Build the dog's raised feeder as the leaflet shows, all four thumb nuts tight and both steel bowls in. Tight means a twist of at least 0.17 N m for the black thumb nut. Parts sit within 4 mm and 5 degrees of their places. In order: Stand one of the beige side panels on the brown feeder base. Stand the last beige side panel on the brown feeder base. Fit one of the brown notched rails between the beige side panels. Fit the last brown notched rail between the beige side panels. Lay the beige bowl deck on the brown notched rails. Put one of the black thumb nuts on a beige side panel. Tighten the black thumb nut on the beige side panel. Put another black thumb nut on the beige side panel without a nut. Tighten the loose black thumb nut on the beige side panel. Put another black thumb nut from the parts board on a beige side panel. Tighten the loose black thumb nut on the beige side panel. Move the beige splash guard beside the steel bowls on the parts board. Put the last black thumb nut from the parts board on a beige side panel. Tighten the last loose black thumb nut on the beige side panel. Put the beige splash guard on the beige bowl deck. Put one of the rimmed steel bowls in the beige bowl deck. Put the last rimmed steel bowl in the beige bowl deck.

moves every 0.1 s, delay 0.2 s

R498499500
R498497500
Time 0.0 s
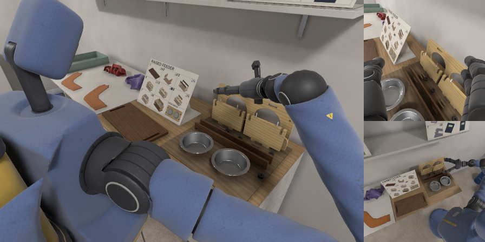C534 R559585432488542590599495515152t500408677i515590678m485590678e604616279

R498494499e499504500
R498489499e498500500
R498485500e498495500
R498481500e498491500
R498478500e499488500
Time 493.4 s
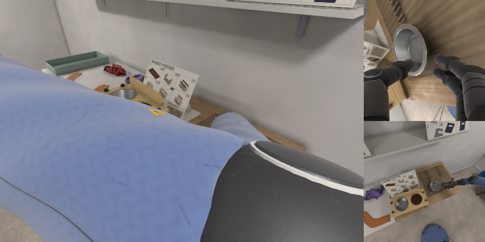C534 R523647412489577563513564424038t500469677i515530678m485529678e511529262

R498498501
hold
hold
hold
R498505505
R497511511e510500516
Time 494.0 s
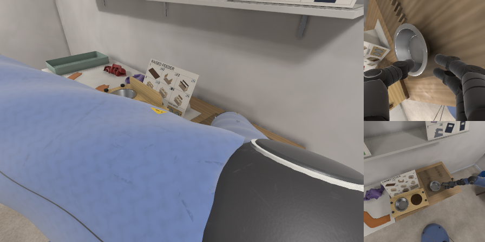C534 R523647413489577563513564424038t500469677i515530678m485529678e511529263

R496516514
R497515515
R496515512
R497510510
R497505504
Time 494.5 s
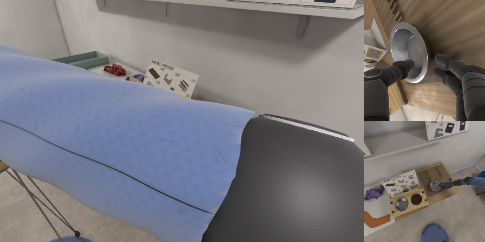C534 R523654419489577563513564424038t500469677i515530678m485529678e515530271

hold
hold
Rt500504500i500495500m500495500
Rt500505500i500494500m500494500
Ri500494500m500494500
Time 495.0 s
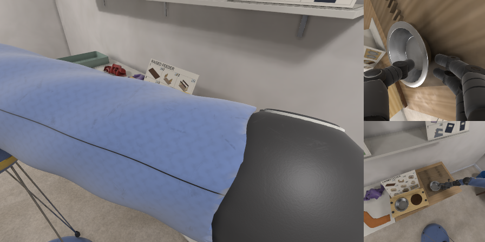C534 R522657420489577563513564424038t500469677i515530678m485529678e517531274

Rt500505500i500494500m500494500
R499498500t500505500i500494500m500494500
Rt500505500i500494500m500494500
Rt500505500i500494499m500494499
Rt500505500i500494499m500494499
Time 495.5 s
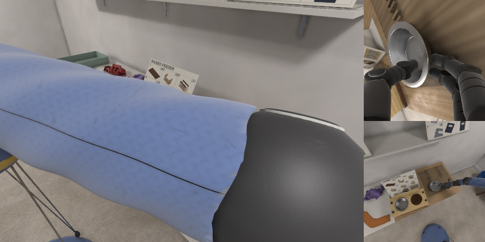C534 R522657421489577563513564424021t500477676i515521678m485520679e517531274

Rt500505500i500494500m500494500
Rt500505500
Rt500505500i500496500m500496500
Rt500505500i500495500m500495500
Rt500505500i500495500m500495500
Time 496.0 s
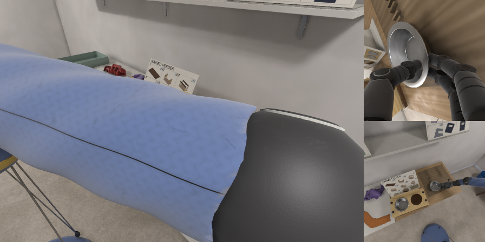C534 R522657421489577563513564424006t500484676i515513678m485512678e517531274

Rt500503499i500498499m500497499
Rt500512494i500491495m500491495
Rt500521489i500485492m500484492
Rt500523488i500483492m500482491
Rt500522488i500483492
Rm500482491
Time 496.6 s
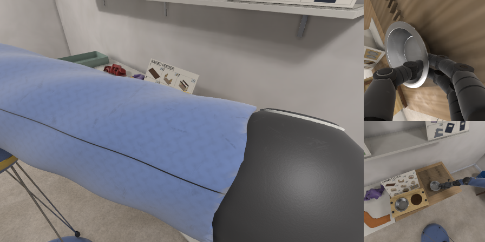C534 R522657421489577563513564424000t500490676i515508677m485509677e517531274

hold
hold
hold
R499485500
R497471501500498500500
R489459507499494499500
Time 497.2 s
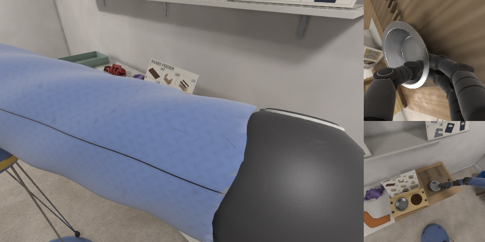C534 R522657421489577563513564424000t500490675i515508677m485509677e517531274

R479455514497490498500
R471452521496489498500
R466453525496490499500e510489520
R463454526497491499500
R462454527497491499500
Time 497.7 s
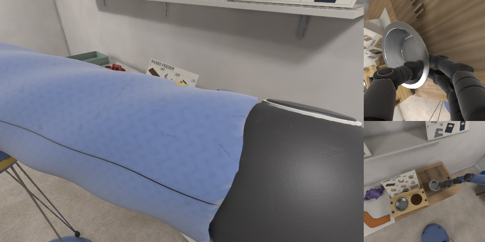C534 R515637426484579559523561424000t500490675i515508677m485509677e517528274

R461455526497492499500
R461456527497493499500e511483533
R460458528497493499500e512480536
R459458529497492499500e511480541
R458460529497492499500e510480543
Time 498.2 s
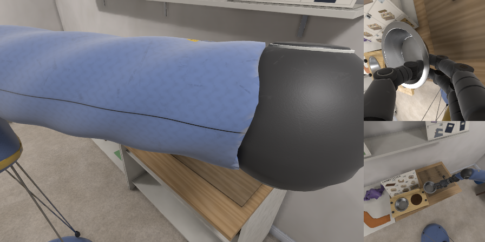C534 R496615439478582552535557425000t500490675i515508677m485509677e522521288

R457463530497492499500e509478546
R454470532497491499500e507478554
R453478533496490498500e506479559
R457500530496489498500e502487563
R463521526496488498500
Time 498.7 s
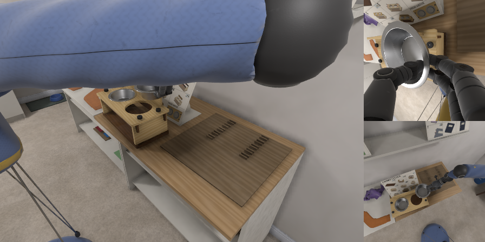C534 R474596455473586544547552428000t500490675i515508677m485509677e528509313

R476534517497490499500
R487535508498494499500
R495530501
R497523499
R498512499
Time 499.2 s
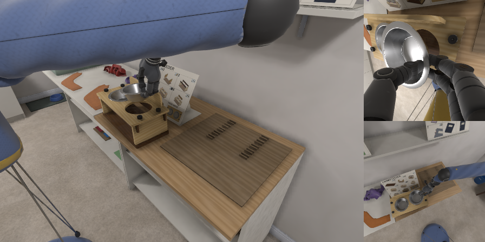C534 R459606466470589533560545434000t500490675i515508677m485509677e528507340

hold
hold
hold
hold
hold
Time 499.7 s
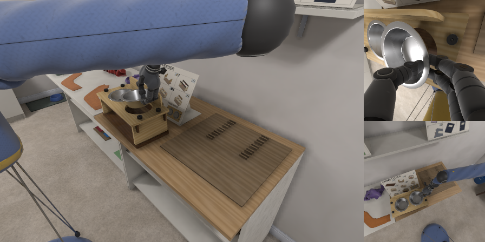C534 R458613466470589533561545434000t500490675i515508677m485509677e529511342

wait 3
R499499499
hold
hold
R498498500
R498503501e500499500
R498512501499499500500
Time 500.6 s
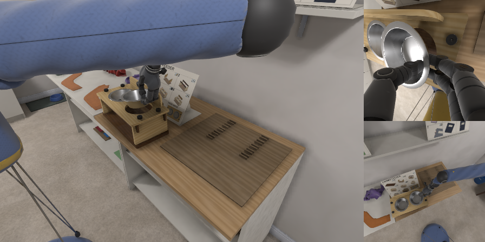C534 R458613466470589533561545434000t500490675i515508677m485509677e529511341

R499519502
R499522502499500500500
R499520501
R498516500i500484493m500481491
R499511500
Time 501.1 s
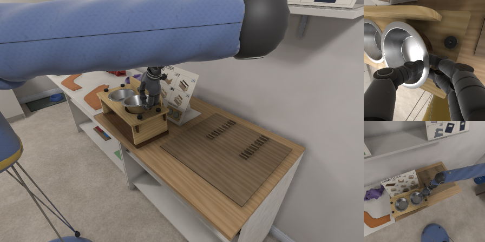C534 R458622467469590531561544434000t500490675i515508677m485509677e529513345

R499509500
R499506500
hold
Rt500511495i500492497m500490496
Rt500501500i500499500m500499500
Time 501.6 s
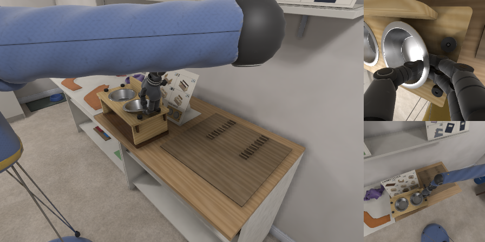C534 R458628467469590531561544434000t500490675i515508677m485509677e529517346

R499498499t500499500i500501500m500501500
R500498498t500498500i500503500m500503500
R500498498t500500499i500500499m500500499
R500498497t500499499i500501499m500501499
R501498497t500492500i500508500m500508500
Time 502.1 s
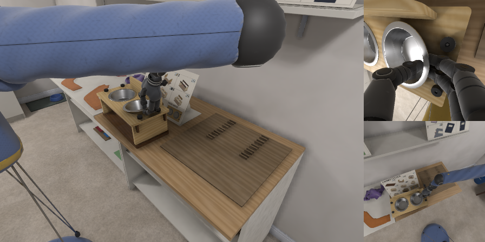C534 R459628467469590532561544434001t500487676i515511677m485511678e529517346

R501498498t500489500i500512500m500512500
R501497498t500491501i500513501m500510501
R500498498i500511501m500508501
R500499498t500498501i500509502m500506502
Ri500508502m500506501
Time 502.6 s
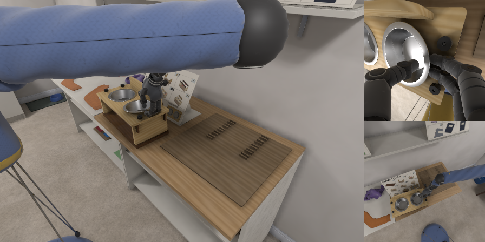C534 R460627466469590532561544434020t500477676i515520677m485520677e529517344

Rt500499500
Ri500507502m500506501
hold
R501493497t500494500i500513502m500511501
R505481493i500514502m500512501e499490489
R516473488t500492500i500513501m500511501
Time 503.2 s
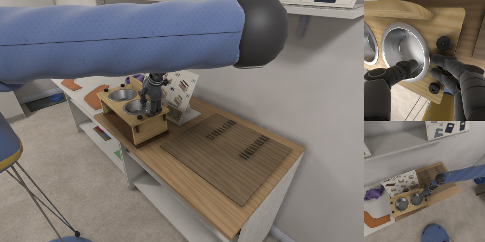C534 R460626465469590532561544434025t500475677i515523677m485523677e529517343

R532472481t500486500i500510500m500511500
R547476476499500500500i500506499m500507500
R554481475t500492500e499493457
R557484475i500500499e497493461
R558484475
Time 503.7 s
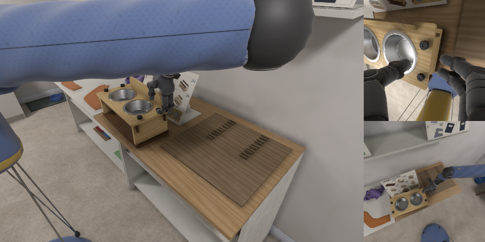C534 R476614456470590532561544434058t500459677i515541678m485540678e529512328

R557484474
R557483474
R555484475e496497475
R553485476e496496481
R544487480e497496488
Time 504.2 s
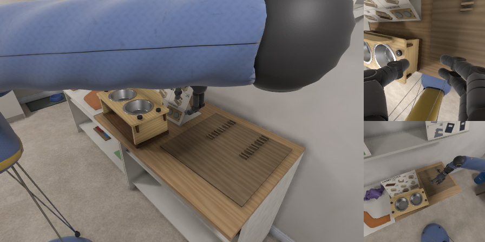C534 R507607443469590532561544434060t500458677i515540678m485540678e527511309

R533490485
R519493492
R507496497
hold
hold
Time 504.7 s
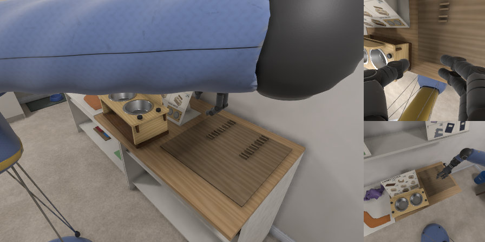C534 R526602434469590531561544434060t500458677i515540678m485540678e525509301

hold
hold
hold
hold
hold
